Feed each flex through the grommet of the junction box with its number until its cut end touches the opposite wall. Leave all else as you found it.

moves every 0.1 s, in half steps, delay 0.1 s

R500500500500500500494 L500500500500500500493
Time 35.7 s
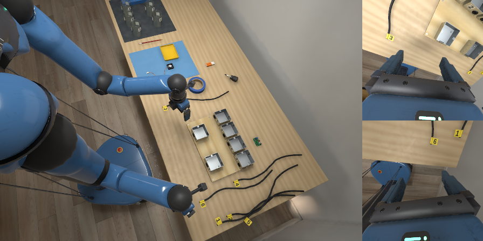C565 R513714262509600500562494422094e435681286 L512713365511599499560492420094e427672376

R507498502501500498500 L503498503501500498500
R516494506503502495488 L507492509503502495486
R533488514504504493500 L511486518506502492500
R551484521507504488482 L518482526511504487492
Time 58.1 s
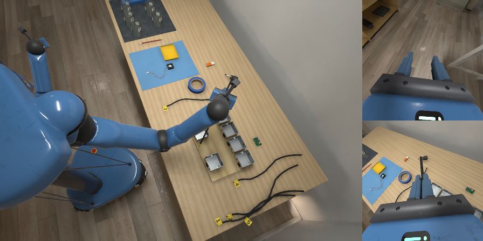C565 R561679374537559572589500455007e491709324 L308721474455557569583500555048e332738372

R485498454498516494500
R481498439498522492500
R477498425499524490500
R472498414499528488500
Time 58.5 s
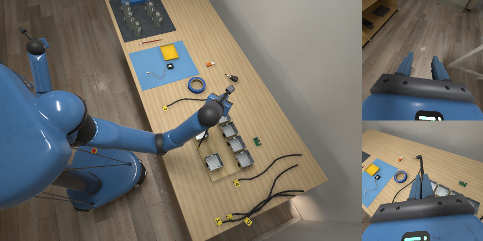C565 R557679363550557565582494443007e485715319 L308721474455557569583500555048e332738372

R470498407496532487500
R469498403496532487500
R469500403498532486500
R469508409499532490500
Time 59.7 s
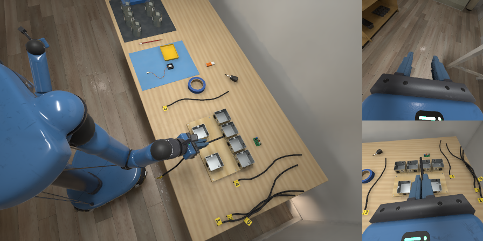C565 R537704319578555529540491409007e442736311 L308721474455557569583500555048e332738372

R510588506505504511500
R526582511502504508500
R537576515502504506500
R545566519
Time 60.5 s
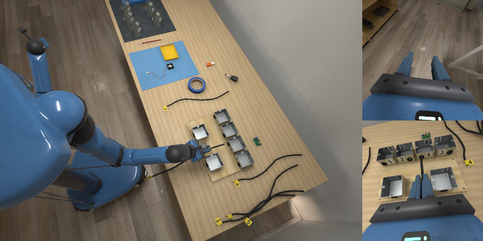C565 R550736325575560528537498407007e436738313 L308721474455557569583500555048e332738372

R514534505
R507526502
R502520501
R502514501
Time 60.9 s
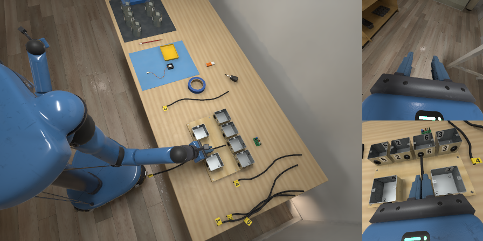C565 R553744326575560528537497407007e435738314 L308721474455557569583500555048e332738372

R502508501
hold
hold
hold
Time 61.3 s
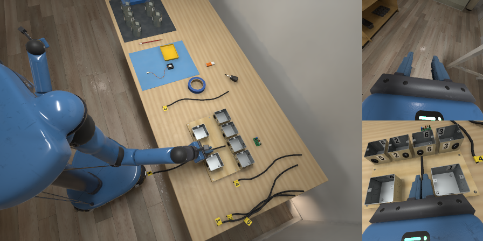C565 R553745326575560528537497407007e435738314 L308721474455557569583500555048e332738372

hold
hold
hold
hold
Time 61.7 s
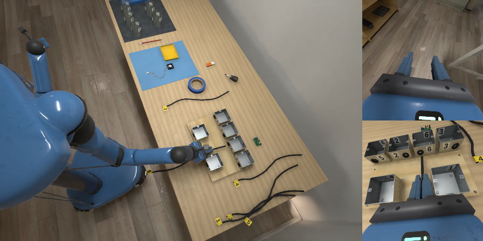C565 R553745326575560528537497407007e435738314 L308721474455557569583500555048e332738372

hold
hold
R505500503
R508500506502498499500
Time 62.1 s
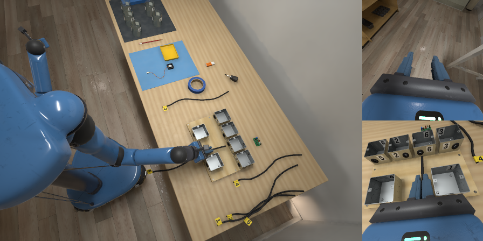C565 R553745326575560528537497407007e435738314 L308721474455557569583500555048e332738372

R510500508
R510500508500498500500
hold
hold
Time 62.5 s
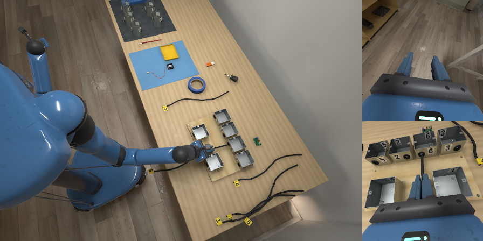C565 R556745328574560530538498408007e437737314 L308721474455557569583500555048e332738372

hold
R502500501
R505500503500498500500
R507500502
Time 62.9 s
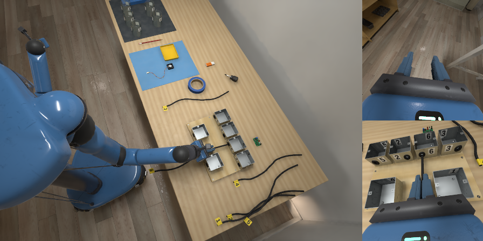C565 R556746328574560530539498408007e437737314 L308721474455557569583500555048e332738372

R509500502
R509500504
R509500504
hold
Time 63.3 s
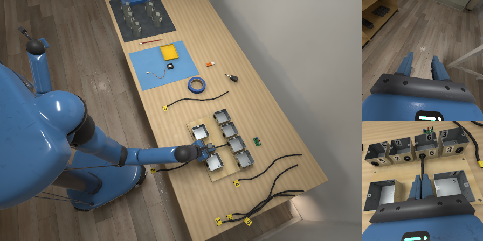C565 R558746329574560530539498408007e439737314 L308721474455557569583500555048e332738372

hold
R500500500
hold
hold
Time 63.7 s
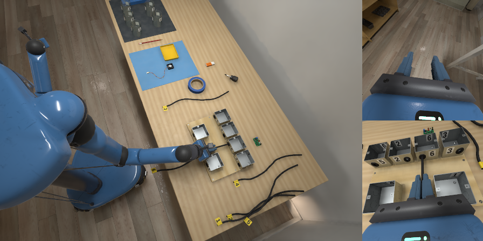C565 R558746329574560530539498408007e439737314 L308721474455557569583500555048e332738372

R500504500
R502508501
R507510502498500499500
R511512503
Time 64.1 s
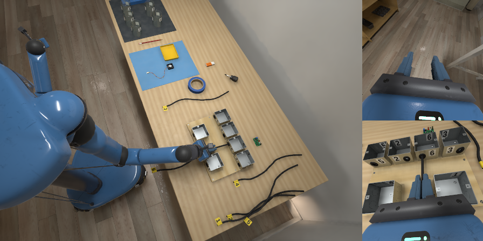C565 R559747329574560530539498408007e439737314 L308721474455557569583500555048e332738372

R518508505496498499500
R525502508493496498500
R530498510491494498500
R529498509490492501500
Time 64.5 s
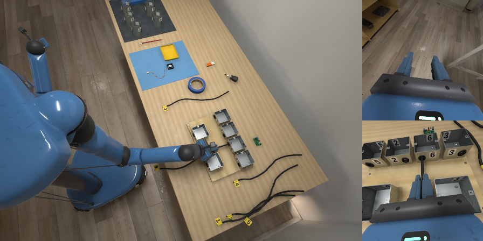C565 R563749331574560529541493409007e444736314 L308721474455557569583500555048e332738372

R531496506488486503500
R530496504488478503500
R528496503489476505500
R525496501489478505500
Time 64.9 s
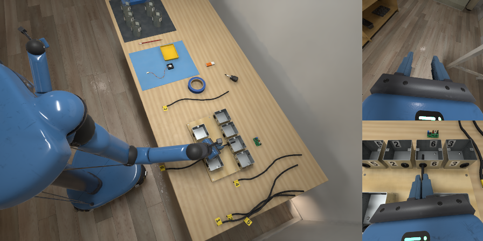C565 R570748332569565533553486416007e455733314 L308721474455557569583500555048e332738372

R519496503493482504500
R514498505495488504500
R507498504496494501500
hold
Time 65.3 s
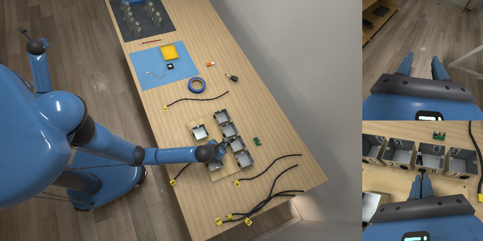C565 R574747332563569536562484424007e461731313 L308721474455557569583500555048e332738372

hold
hold
hold
hold
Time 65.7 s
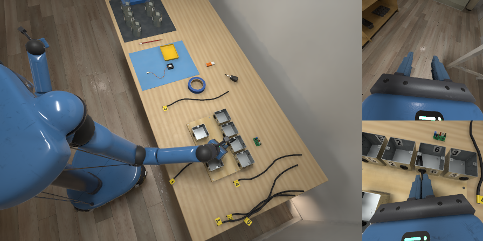C565 R574747332563569536563483424007e461731313 L308721474455557569583500555048e332738372

R507502509499510498509
R513504515498518499500
R515506517498514499500
R514506513
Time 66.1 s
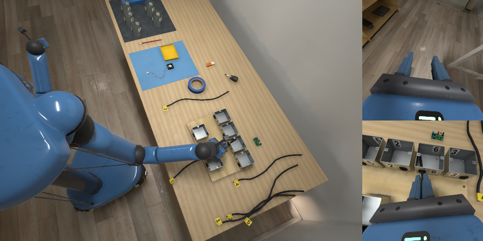C565 R575748334565570530557482420007e461731315 L308721474455557569583500555048e332738372

R510504508
R507500504501500498509
hold
R508502506499500498522
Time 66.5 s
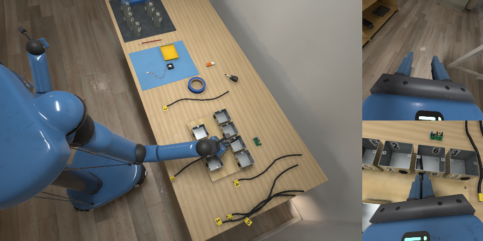C565 R576748334566570529556481419008e461730315 L308721474455557569583500555048e332738372

hold
hold
hold
R498500499502500499504
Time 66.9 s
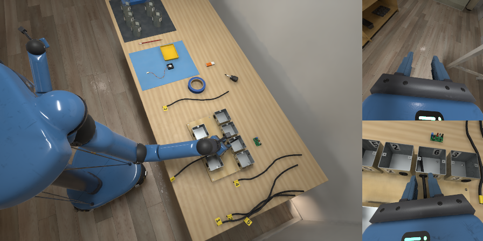C565 R577749335566569529556481419030e461730316 L308721474455557568583500555048e332738372

hold
R500500500
hold
hold
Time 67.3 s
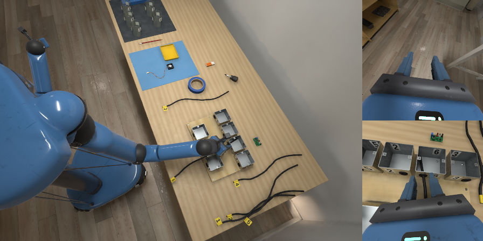C565 R577749335566569529556481419034e461730315 L308721474455557569583500555048e332738372

R500496500
R500492500
R500482500
R502470501
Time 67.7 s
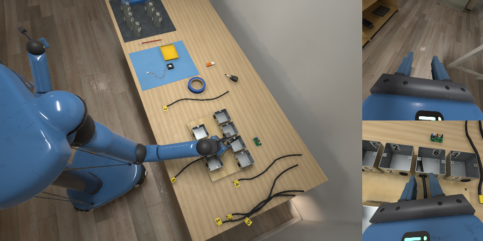C565 R577748335566569529556481419034e462730315 L308721474455557569583500555048e332738372

R509458504
R516454506
R514462505
R509472504
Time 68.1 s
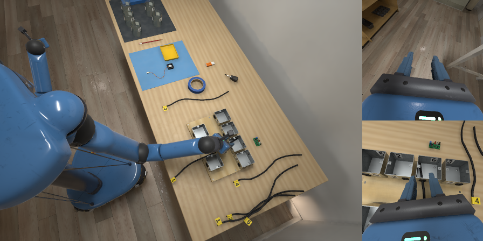C565 R579739336566569529555481419034e467728316 L308721474455557569583500555048e332738372

R505486503
hold
hold
R500492500498500501500
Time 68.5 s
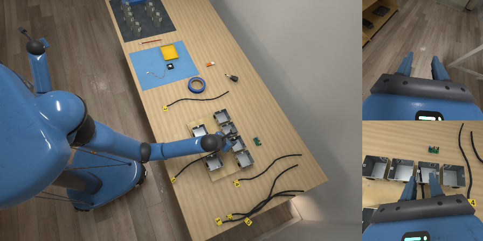C565 R580736337566569529555481419034e468727316 L308721474455557569583500555048e332738372

R501486502496496499500
R500482508488488495500
R500482515478478489503
R501482520467466484500
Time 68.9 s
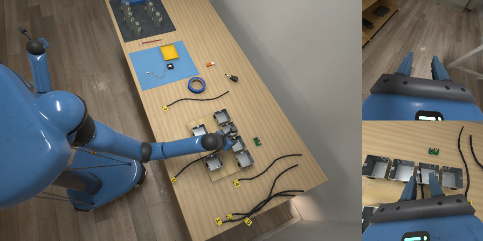C565 R580733338566569529560474424034e469726317 L308721474455557569583500555048e332738372

R503484526455454481500
R503490532448446477500
R502498537443442474504
R500502539441438473500
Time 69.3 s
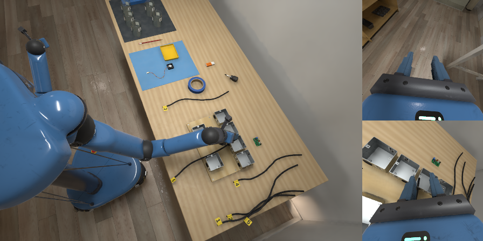C565 R581730344567569528574443465038e470725320 L308721474455557569583500555048e332738372

R500500539438438471500
R498500538438438471500
R498502538439438473500
R498500538439438473500
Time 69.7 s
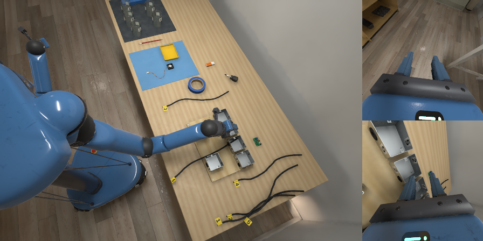C565 R581731353568568528561427530038e470725323 L308721474455557569583500555048e332738372

R498498538439438473503
R498500538439440473500
R497500540438440471500
R494498539438438471500
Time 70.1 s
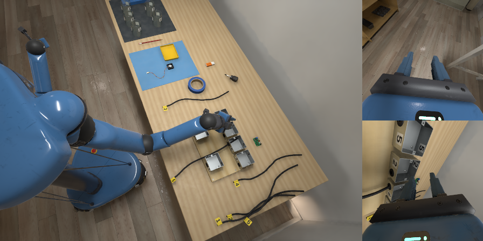C565 R580731361568568528520446582038e470725327 L308721474455557569583500555048e332738372

R494498539439438473504
R496498538438440471500
R495498541438440471500
R492500539438440471500
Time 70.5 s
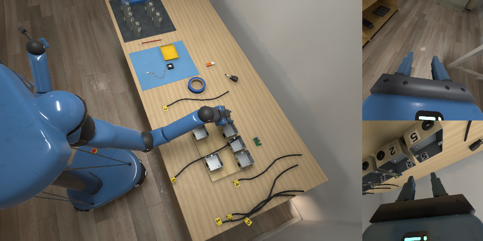C565 R579731370569566528470491595042e469725330 L308721474455557569583500555048e332738372

R492498539438440471500
R490498540436442472500
R492496539436442470503
R490498540436440470500
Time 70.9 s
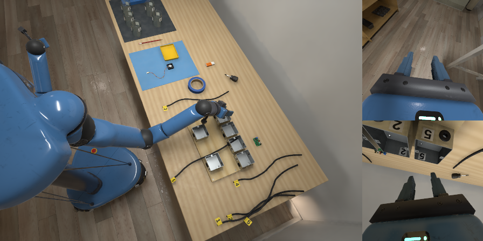C565 R577731379571565529436542564042e468724334 L308721474455557569583500555048e332738372

R490498540438442471500
R488498541438442471500
R488498541436442470500
R486496539435442468500
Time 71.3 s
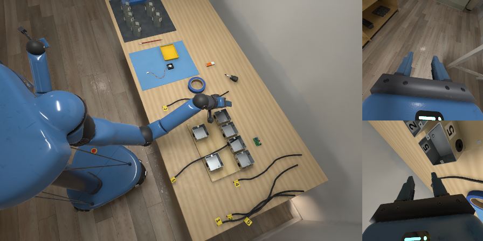C565 R575730388572563530433574503045e467724337 L308721474455557569583500555048e332738372

R486496539436442470500
R486498539436444470503
R485496542437444468500
R484496540437444468500
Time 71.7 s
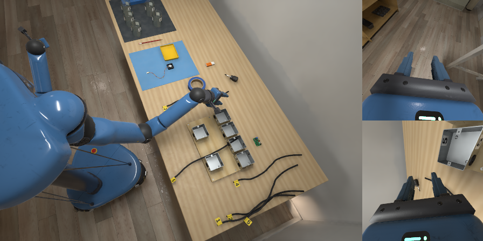C565 R572730397573561531464573442045e466724341 L308721474455557569583500555048e332738372

R484496540435444468500
R484496540435446468500
R486498539437448468500
R494504539446454471500
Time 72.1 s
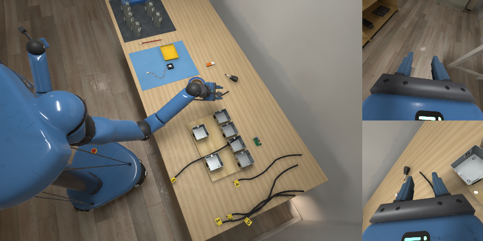C565 R569729406574559532511537408048e464723344 L308721474455557569583500555048e332738372

R506510536456462477500
R512512530466472482500
R515514523478482489500
R516514514490490494500
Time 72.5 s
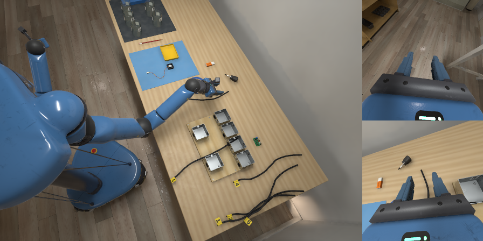C565 R570731414575557534539503408048e466721347 L308721474455557569583500555048e332738372

R515510508
R507506504500500500500
hold
hold
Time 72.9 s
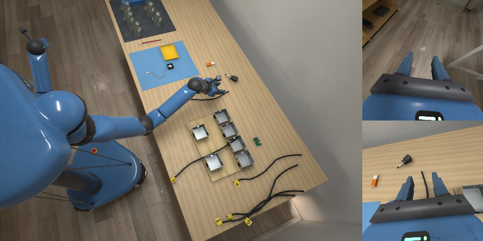C565 R573733415575557534541500409048e467720348 L308721474455557569583500555048e332738372

R499498498
R499500498500500500489
R500508500
R500518500500500500477
R500532500
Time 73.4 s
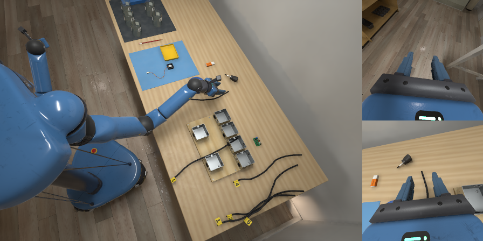C565 R573735415575557534541500409048e467720348 L308721474455557569583500555048e332738372

R499544498500500500476
R499550498
R499552498
R500548500
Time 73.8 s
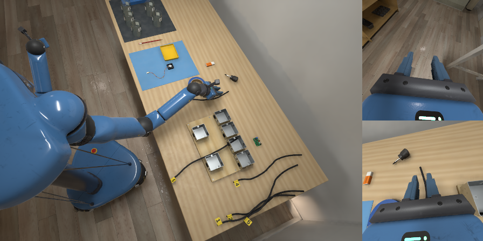C565 R573744415575557534541500409022e466721346 L308721474455557569583500555048e332738372

R500542500
R500530500
R499518498
R500508500
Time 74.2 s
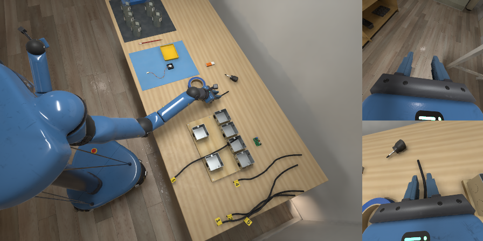C565 R573753415575557534541500409022e465722346 L308721474455557569583500555048e332738372

hold
hold
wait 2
R499506498
R498512499
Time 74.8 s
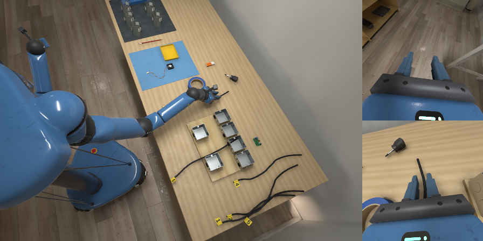C565 R573754415575557534541500409022e465722346 L308721474455557569583500555048e332738372

R498516499
R500514500
R500508500
hold
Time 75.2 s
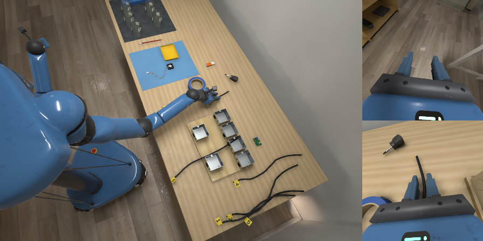C565 R573757415575557534541500409022e465722346 L308721474455557569583500555048e332738372

hold
R500498500500500500478
hold
hold
hold
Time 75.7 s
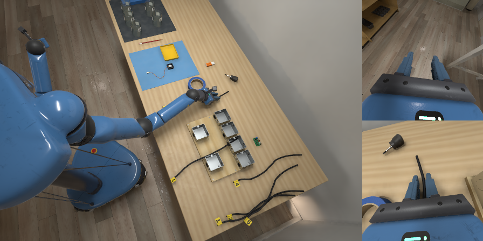C565 R573757415575557534541500409007e465722346 L308721474455557569583500555048e332738372

hold
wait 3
R500496500
R500488500
R498476501
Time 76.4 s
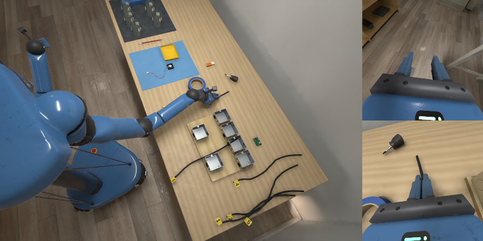C565 R573756415575557534541500409007e465722346 L308721474455557569583500555048e332738372

R496462499
R493448498
R491434496502500499500
R486424494
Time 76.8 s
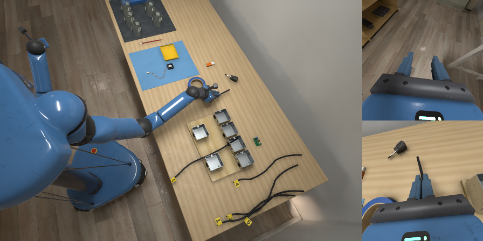C565 R572747415575557534541501409007e465722346 L308721474455557569583500555048e332738372

R478420489
R469418486502502499500
R460420482504504501500
R450420476505504503500
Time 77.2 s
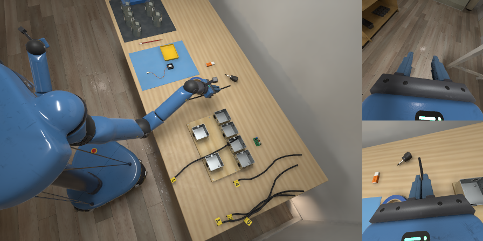C565 R566729412575556535541502409007e462724345 L308721474455557569583500555048e332738372

R441422473507506504500
R436422470509506504500
R433422469507506504500
R438418471507506504500
